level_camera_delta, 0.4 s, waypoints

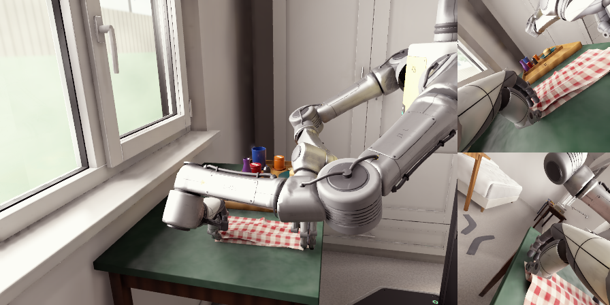R 180 472 755, -7 97 -22, -28 -23 -93, 11, tips 16 37 134, 26 64 135, 7 65 136, -11 43 71. L -48 472 821, 11 93 36, -27 37 -89, 15, tips 16 -37 132, 25 -68 134, 7 -68 134, -11 -43 69. Base. Camera 1242, -1 29 96, 100 5 0

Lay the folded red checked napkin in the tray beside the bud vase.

R499503500500500500501t499499501i500499500m500500500r500500500 L500502501501500500502t499502501i501500500m500501500r500499496 B500500500
